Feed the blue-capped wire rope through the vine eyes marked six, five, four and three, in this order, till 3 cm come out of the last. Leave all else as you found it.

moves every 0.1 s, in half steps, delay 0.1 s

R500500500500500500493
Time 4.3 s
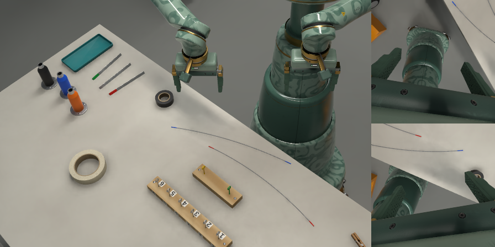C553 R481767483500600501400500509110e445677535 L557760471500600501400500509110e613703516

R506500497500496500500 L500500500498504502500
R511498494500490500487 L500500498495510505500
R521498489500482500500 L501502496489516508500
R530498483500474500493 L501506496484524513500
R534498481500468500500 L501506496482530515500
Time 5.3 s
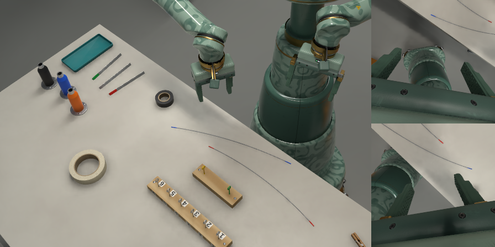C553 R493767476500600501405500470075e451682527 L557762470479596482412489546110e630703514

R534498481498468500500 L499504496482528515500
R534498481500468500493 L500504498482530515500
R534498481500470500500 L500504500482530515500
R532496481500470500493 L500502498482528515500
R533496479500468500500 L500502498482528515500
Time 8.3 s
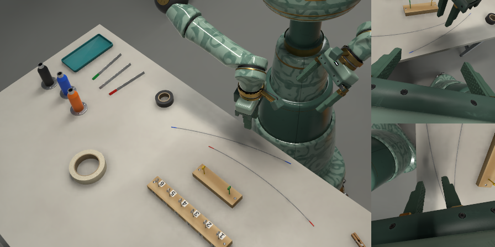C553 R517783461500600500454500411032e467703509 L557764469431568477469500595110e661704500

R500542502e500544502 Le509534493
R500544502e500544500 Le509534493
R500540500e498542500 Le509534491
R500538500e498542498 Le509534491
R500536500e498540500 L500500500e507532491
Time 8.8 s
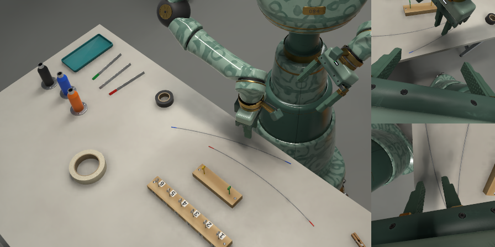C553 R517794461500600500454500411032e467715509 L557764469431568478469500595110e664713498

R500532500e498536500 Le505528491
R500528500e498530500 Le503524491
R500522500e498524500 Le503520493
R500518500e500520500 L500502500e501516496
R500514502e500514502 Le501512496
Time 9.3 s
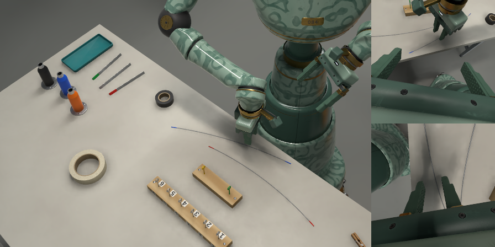C553 R517802461500600500454500411032e467724509 L557764469431568478469500595110e665721496

R500508502e500510502
R500502500
hold
hold
R500508500500500500486
R500516500
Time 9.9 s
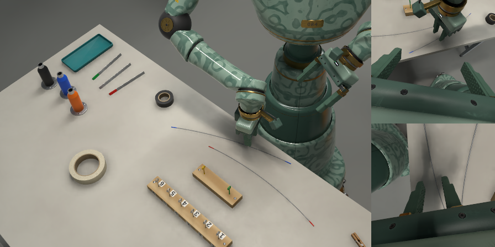C553 R517803461500600500454500411032e467726509 L557764469431568478469500595110e665722496

R500524500
R500528500
R500532500
R502530500
R502526500
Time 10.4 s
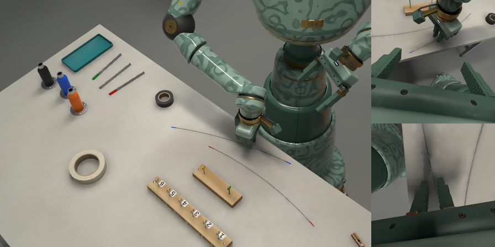C553 R517810461500600500454500411018e470728509 L557764469431568478469500595110e665722496

R500518500
hold
hold
R500512500
R500512502498500500500
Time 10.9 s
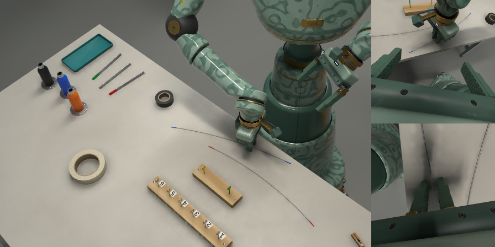C553 R517812461500600501454501411018e472728509 L557764469431568478470500595110e665722496

hold
hold
R500506500
R500502500498500500497
R500500500
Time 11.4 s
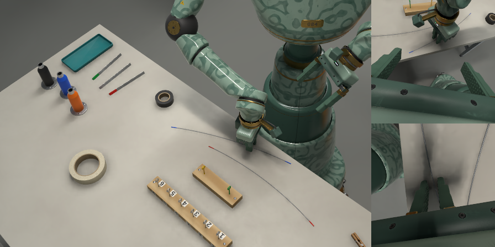C553 R517812461500600500454500411018e471728509 L557764469431568478469500595110e665722496

hold
R500500500500500500497
hold
R500500498500500500497
hold
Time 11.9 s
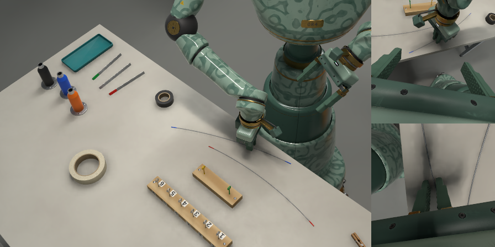C553 R517812461500600500454500411009e471728509 L557764469431568478469500595110e665722496

R500500500500500500497
hold
R500500500500500500497
hold
hold
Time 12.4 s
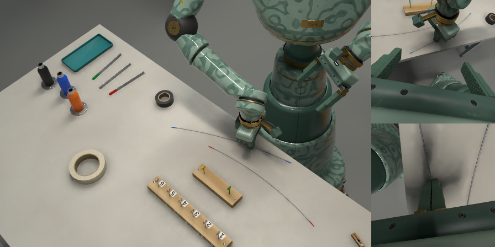C553 R517812461500600500454500411000e471728509 L557764469431568478469500595110e665722496

hold
R500494502
R500486502
R498470502
R494458503
R491448505
R483442509
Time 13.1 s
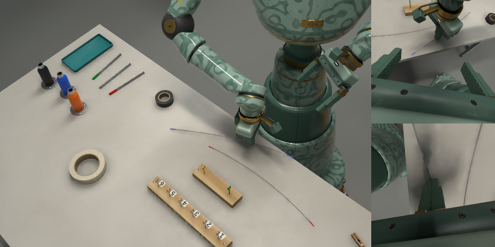C553 R517806461500600500454500411000e468727510 L557764469430568478470500595110e665722496

R475440512
R468440517
R463440522
R459442522
R461448520
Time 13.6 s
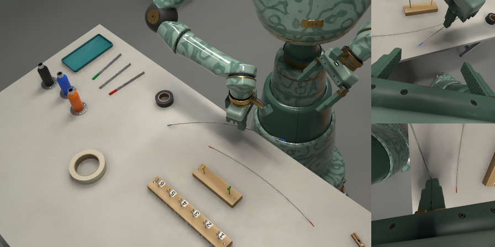C553 R509790465500600500454500411000e457720513 L557764469430568478470500595110e665722496

R466456517
R477468511
R485480506
R492492503500500500500
hold
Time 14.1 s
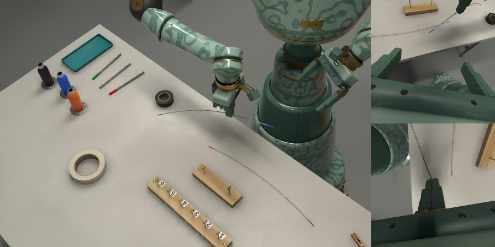C553 R502780469500600500454500411000e448713516 L557764469431568478469500595110e665722496

hold
hold
hold
hold
hold
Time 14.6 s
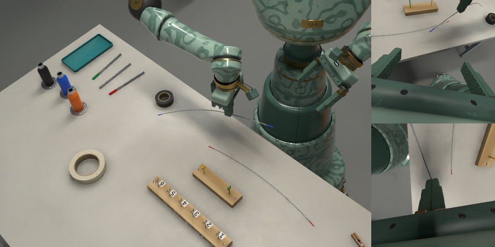C553 R501780469500600500454500411000e448713516 L557764469431568478469500595110e665722496

hold
hold
hold
R490498499500502500500 L496498499500500498500
R476498500498504500500 L491494493
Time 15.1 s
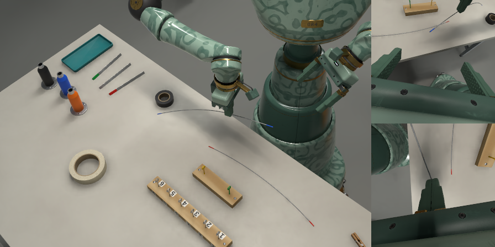C553 R501780469500600500454500411000e448713516 L557764469431568478469500595110e665722496

R453500499498508498500 L480490487501502494500
R431500498498512498500 L471488482503504491500
R412500495496514499500 L464486477502506490500
R402500494494516499500 L461482471502506490500
R398498495494516499500 L461480471502506490500
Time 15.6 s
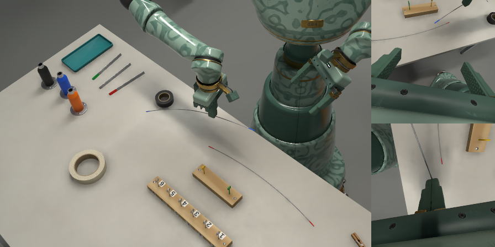C553 R487780468501600498447498415000e440706522 L551762465434573480472501596110e658723488

R398498497496518501500 L461482471502506488500
R398498497496518499500 L461482471502506488500
R398500495494516499500 L461482471502506490500
R398502495494516499500 L459482472501504490500
R402504496494518499500 L459482472500504488500
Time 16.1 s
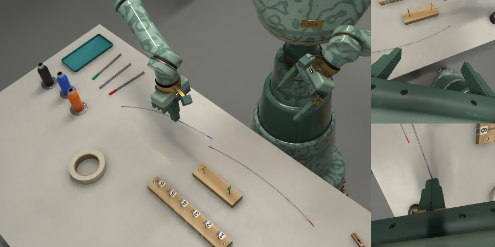C553 R459780467501600493434495425000e432694531 L540757457441580486478501598110e644719476

R408510493494518501500 L461482471502506488500
R416520494496518501500 L461482471502506490500
R428528492496516499500 L461482471502506490500
R438536489496514501500 L461480471502506488500
R453540485496510501500 L461480471502506488500
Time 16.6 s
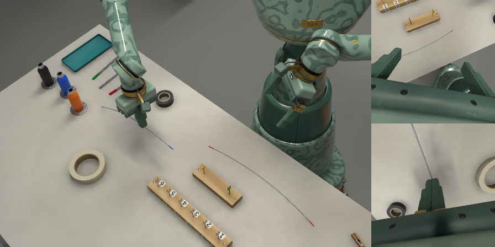C553 R436784465501599488422493437000e431691533 L529753449449586490483501599110e628712466

R469542480 L461482471502506490500
R478542477498502502500 L461482471501506490500
R484538474 L461480469500504488500
R486530474 L461480471502504488500
R486522474500500500500 L462482473502506490500
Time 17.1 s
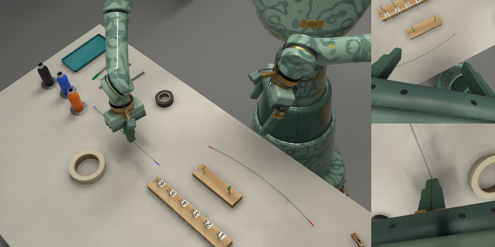C553 R426796460500599486419492441000e436701528 L518748441459591494489501599110e611703462

R486514476 L466482475501506490500
R489508479 L470484478501504492500
R492504485 L480488485499502494500
R495504493 L489492492499502496500
hold
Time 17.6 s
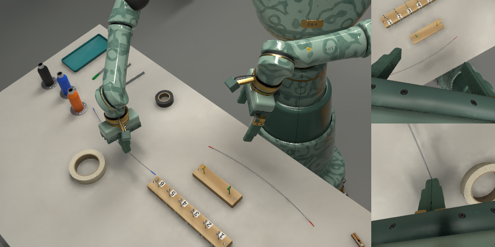C553 R423800454500599487419492441000e441706520 L510744434467594498493500600110e595694462

hold
R502498500
hold
hold
hold
L500518500499500508500
